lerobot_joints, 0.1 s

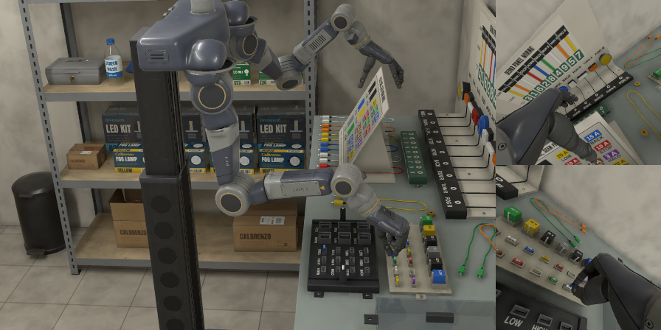R joints -12 12 24 90 1 -63 -8, 529 -249 65, 3 0 -100, 100 -8 3, 0, tips 15 40 124, 16 54 125, 7 45 63, -10 42 56, -22 41 51. L joints 56 58 -49 105 46 -98 19, 510 302 322, 0 0 -100, -100 0 0, 96, tips 15 12 123, 21 -106 124, 4 -106 125, -13 -107 122, -28 -104 102. Torso joints 730. Base. Camera 406 -1758 1035, -14 89 -43, 99 13 -5
{"right_j1.pos": -11.9, "right_j2.pos": 12.0, "right_j3.pos": 23.6, "right_j4.pos": 90.0, "right_j5.pos": 0.6, "right_j6.pos": -62.7, "right_j7.pos": -8.4, "right_grip.pos": 0, "right_thumb_x.pos": 14.6, "right_thumb_y.pos": 40.4, "right_thumb_z.pos": 123.9, "right_index_x.pos": 16.3, "right_index_y.pos": 54.2, "right_index_z.pos": 125.4, "right_middle_x.pos": 6.7, "right_middle_y.pos": 45.0, "right_middle_z.pos": 62.8, "right_ring_x.pos": -10.1, "right_ring_y.pos": 42.4, "right_ring_z.pos": 56.2, "right_little_x.pos": -21.7, "right_little_y.pos": 41.5, "right_little_z.pos": 51.4, "left_j1.pos": 56.1, "left_j2.pos": 58.4, "left_j3.pos": -49.4, "left_j4.pos": 105.0, "left_j5.pos": 45.7, "left_j6.pos": -97.7, "left_j7.pos": 18.8, "left_grip.pos": 100, "left_thumb_x.pos": 15.1, "left_thumb_y.pos": 12.0, "left_thumb_z.pos": 123.1, "left_index_x.pos": 21.1, "left_index_y.pos": -105.7, "left_index_z.pos": 124.2, "left_middle_x.pos": 4.0, "left_middle_y.pos": -106.2, "left_middle_z.pos": 125.3, "left_ring_x.pos": -12.5, "left_ring_y.pos": -106.9, "left_ring_z.pos": 121.5, "left_little_x.pos": -28.1, "left_little_y.pos": -104.4, "left_little_z.pos": 102.2, "t1.pos": 730.2, "forward.pos": 0.0, "left.pos": 0.0, "turn_left.pos": 0.0}

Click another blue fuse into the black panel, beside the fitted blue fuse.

{"right_j1.pos": -14.4, "right_j2.pos": 0.7, "right_j3.pos": 22.5, "right_j4.pos": 100.7, "right_j5.pos": 2.1, "right_j6.pos": -62.2, "right_j7.pos": -3.4, "right_grip.pos": 0, "right_thumb_x.pos": 18.1, "right_thumb_y.pos": 60.9, "right_thumb_z.pos": 114.6, "right_index_x.pos": 20.1, "right_index_y.pos": 32.1, "right_index_z.pos": 115.4, "right_middle_x.pos": 6.7, "right_middle_y.pos": 45.1, "right_middle_z.pos": 63.1, "right_ring_x.pos": -10.6, "right_ring_y.pos": 42.1, "right_ring_z.pos": 56.3, "right_little_x.pos": -21.3, "right_little_y.pos": 41.5, "right_little_z.pos": 51.4, "left_j1.pos": 56.1, "left_j2.pos": 58.5, "left_j3.pos": -49.4, "left_j4.pos": 105.0, "left_j5.pos": 45.6, "left_j6.pos": -97.6, "left_j7.pos": 18.8, "left_grip.pos": 100, "left_thumb_x.pos": 15.1, "left_thumb_y.pos": 12.0, "left_thumb_z.pos": 123.1, "left_index_x.pos": 21.1, "left_index_y.pos": -105.7, "left_index_z.pos": 124.2, "left_middle_x.pos": 4.0, "left_middle_y.pos": -106.2, "left_middle_z.pos": 125.3, "left_ring_x.pos": -12.5, "left_ring_y.pos": -106.9, "left_ring_z.pos": 121.5, "left_little_x.pos": -28.1, "left_little_y.pos": -104.4, "left_little_z.pos": 102.2, "t1.pos": 730.2, "forward.pos": 0.1, "left.pos": 0.0, "turn_left.pos": 0.0}
